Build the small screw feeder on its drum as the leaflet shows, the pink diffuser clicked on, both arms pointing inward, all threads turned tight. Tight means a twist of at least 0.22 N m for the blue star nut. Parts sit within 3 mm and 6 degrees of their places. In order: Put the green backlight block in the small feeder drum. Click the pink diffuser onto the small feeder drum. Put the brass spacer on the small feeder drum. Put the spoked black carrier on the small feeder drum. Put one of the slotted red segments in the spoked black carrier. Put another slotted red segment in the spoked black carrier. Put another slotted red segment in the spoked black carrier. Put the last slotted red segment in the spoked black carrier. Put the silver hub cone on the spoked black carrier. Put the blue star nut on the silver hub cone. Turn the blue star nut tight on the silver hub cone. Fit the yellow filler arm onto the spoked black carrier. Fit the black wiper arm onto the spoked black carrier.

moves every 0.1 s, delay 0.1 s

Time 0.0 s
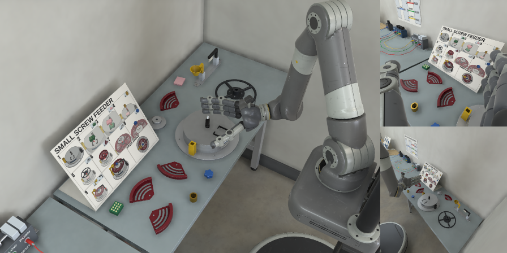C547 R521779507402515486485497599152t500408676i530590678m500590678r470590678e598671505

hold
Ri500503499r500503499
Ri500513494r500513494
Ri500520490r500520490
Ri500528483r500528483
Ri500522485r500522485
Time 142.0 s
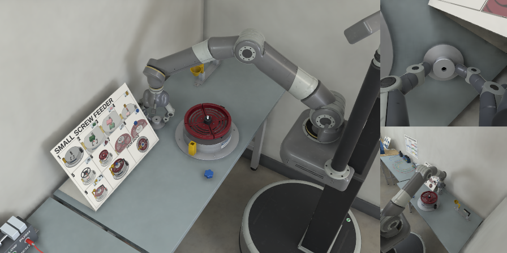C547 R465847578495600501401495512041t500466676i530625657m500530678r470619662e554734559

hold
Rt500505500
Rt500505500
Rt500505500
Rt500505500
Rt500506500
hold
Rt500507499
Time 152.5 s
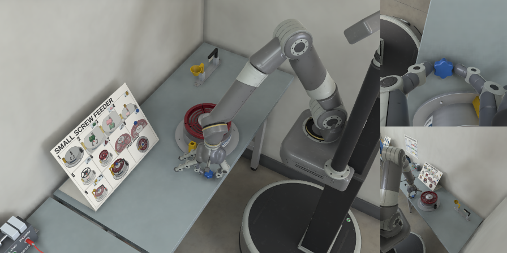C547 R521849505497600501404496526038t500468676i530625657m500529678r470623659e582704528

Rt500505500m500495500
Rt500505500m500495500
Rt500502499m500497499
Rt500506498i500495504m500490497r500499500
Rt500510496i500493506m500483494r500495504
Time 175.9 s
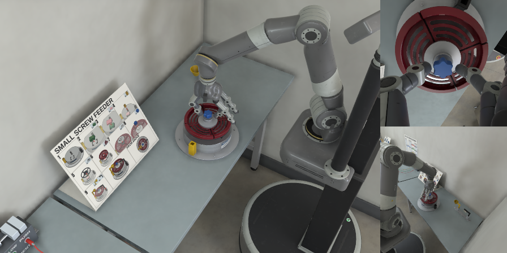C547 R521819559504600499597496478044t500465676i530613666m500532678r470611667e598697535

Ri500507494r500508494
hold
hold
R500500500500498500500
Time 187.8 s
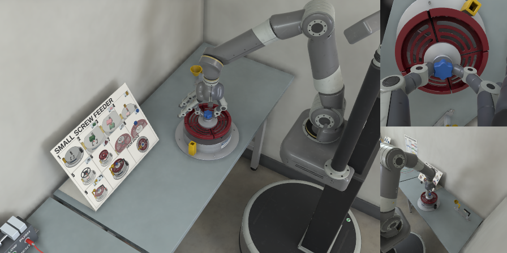C547 R520819559497600501401497516028t500472676i530612668m500524678r470611668e603696542

R500500500500546500500i500497502m500481493r500492505
R501500500500546500500i500495503r500492505
R501499500500547500500
R501499500500547500500i500498501r500496502
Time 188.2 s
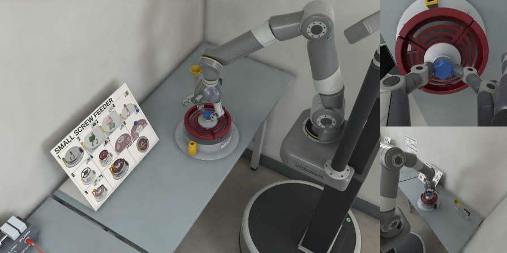C547 R520819559498600503430496571028t500472676i530606671m500524678r470602673e602696540

R501500500500547500500i500499500
R501500500500548500500
R501499499500549500500i500498501r500499500
R501499499500549500500i500496502r500499500
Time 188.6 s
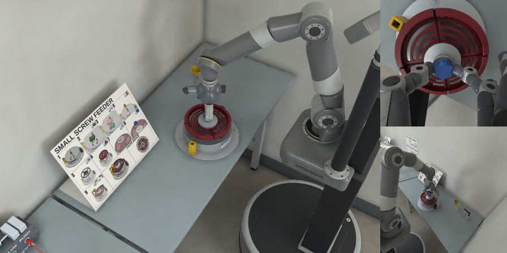C547 R520820559500600504496496600028t500473676i530602673m500524678r470597676e600696538

R501500499500549500500
R501500499500550500500r500498500
R501499499500550500500
R501499498500550500500i500498501
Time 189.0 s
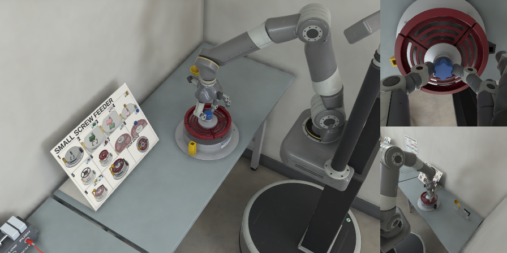C547 R520820560502600503567496574028t500473676i530599675m500524678r470596676e599697537

R501500498500551500500
R501500498500551500500
R500499498500542500500
R500499498500522500500
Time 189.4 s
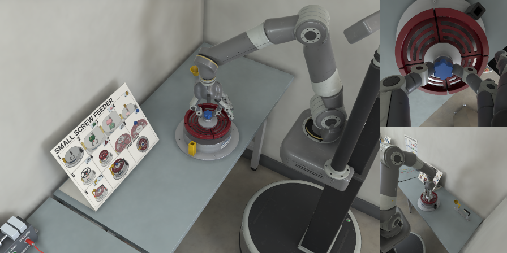C547 R520820560504600500600496494028t500472676i530597676m500524678r470594676e597697535

hold
hold
R500500500500500500500
hold
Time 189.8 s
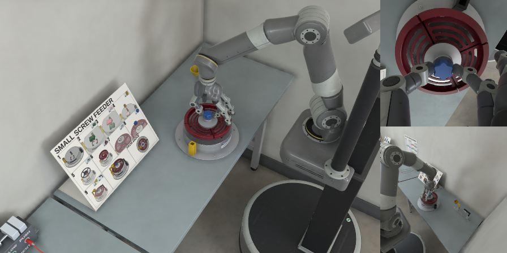C547 R521820560504600500596496474028t500472676i530597676m500524678r470594676e597697535

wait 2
Rt500512496i500499500m500482493
R500500499t500506498m500491497
R500499498t500499500i500501500m500500501
R500499498499499500500t500498500i500501500m500501500
Rt500497500m500503500
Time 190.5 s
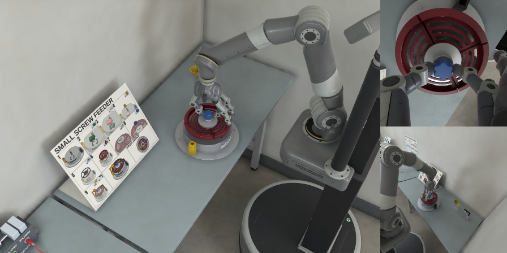C547 R520819559504600500596496474030t500472676i530596676m500525678r470594676e597697535

R500500499t500497500m500504500
Rt500494500i500509495m500507500r500510495
Rt500496500i500515491r500516492
Ri500520487r500522488
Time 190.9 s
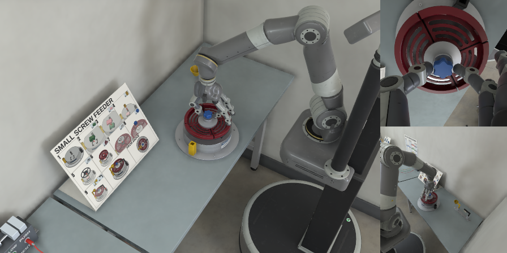C547 R520819559504600499597496475036t500469676i530597676m500528678r470594676e597697535

Ri500518487r500516490
Ri500513490r500513490
Ri500508494r500506495
Rr500508493
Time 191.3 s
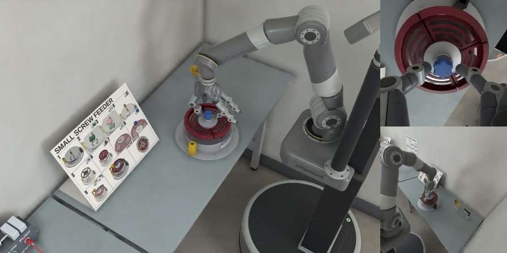C547 R520819559504600499597496475044t500465676i530620661m500533678r470616664e597697535

hold
Ri500501499
R500500500500486500500r500505496
R500500500500465500500
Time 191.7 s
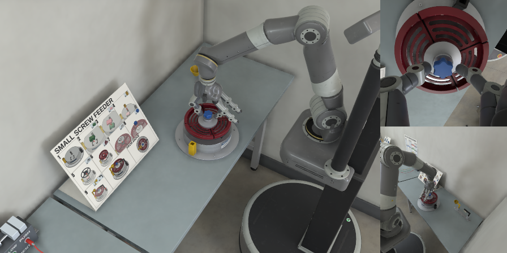C547 R520819559504600499597496475044t500465676i530623659m500533678r470621660e597697535

R500500500500452501500r500503497
R501500500500449500500
R500500500500449500500
R499500500500449500500
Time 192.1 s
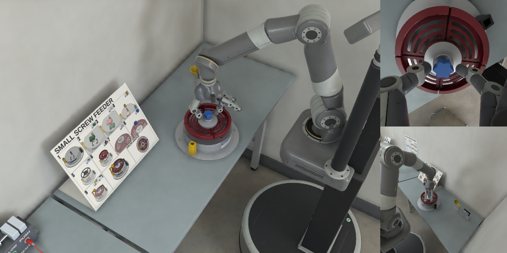C547 R521819559503600501592496540044t500465676i530623659m500533678r470624657e598697536

R500500500500450500500
R501500500500451500500
R501500501500451500500
R500499500500451500500
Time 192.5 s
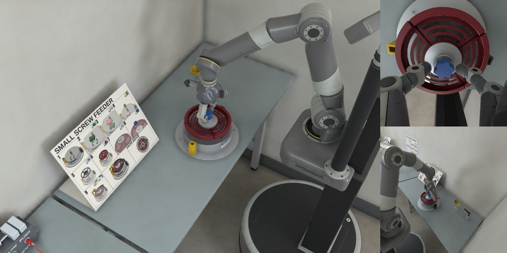C547 R520820559501600504536496593044t500465676i530623659m500533678r470625657e600696538

R500499500500452500500
R500500500500453500500
R500500500500453500500
R500500500500454500500
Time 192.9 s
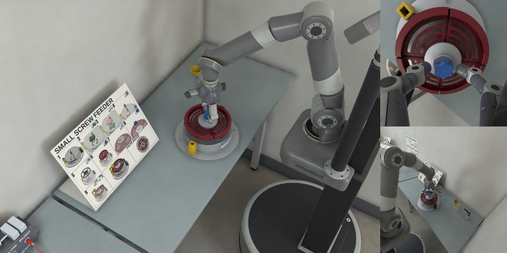C547 R520819559498600504462496592044t500465676i530623659m500533678r470625657e602696539

R500500500500454499500
R500500500500454499500
R500500501499454500500
R501500500499454500500
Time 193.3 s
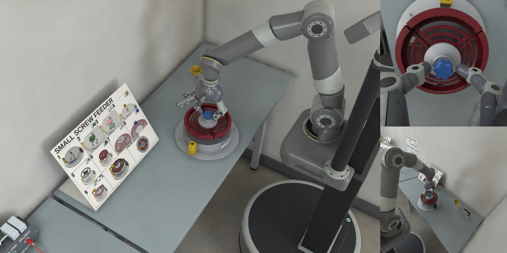C547 R520819559497600502410496543044t500465676i530623659m500533678r470625657e603696541

R500500500500453500500
R500500500500453500500t500502500m500498500
R500500501500454500500t500505500m500494500
R500500501500454500500
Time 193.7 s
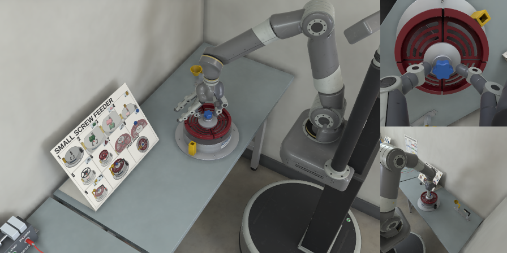C547 R520819559497600499404496472044t500465676i530623659m500533678r470625657e603696543

R500500500500463500500t500505500m500494500
R500500499500482500500t500505500m500494500
Rt500501500m500494500
Rm500494500
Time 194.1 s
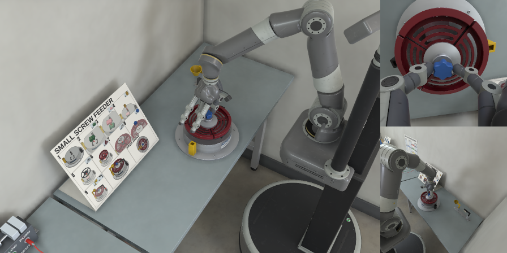C547 R520820559498600498431496428032t500470676i530623659m500526678r470625657e603696545

Rt500505499i500501499m500494498r500499501
R500500500500510500500t500511497i500497502m500488495r500493506
R500500501500528500500t500515495i500493506m500482492
R500500501500542500500i500492507r500492506
